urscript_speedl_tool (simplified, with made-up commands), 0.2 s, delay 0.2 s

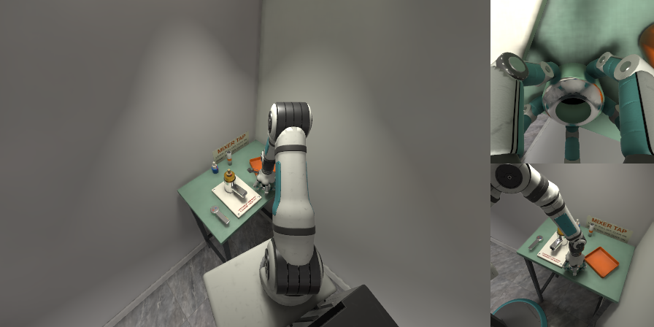R 117 866 606, 0 100 0, 95 0 32, 59, tips 0 -36 146, 36 -11 146, 22 32 145, -22 30 146, -35 -11 146. Base. Head -26 47. Camera 887, 0 74 68, 100 0 0

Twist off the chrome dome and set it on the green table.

speedl(in_tool([0.000, 0.000, 0.000, 0.00, 0.00, 0.00]), a=5)
rq_move(159)
set_thumb([0.000, -0.045, 0.017])
set_index([0.067, -0.024, 0.031])
set_middle([0.036, 0.062, 0.031])
set_ring([-0.039, 0.059, 0.031])
set_little([-0.067, -0.021, 0.031])
set_base([0.000, 0.000, 0.00])
set_head([0.00, 0.00])
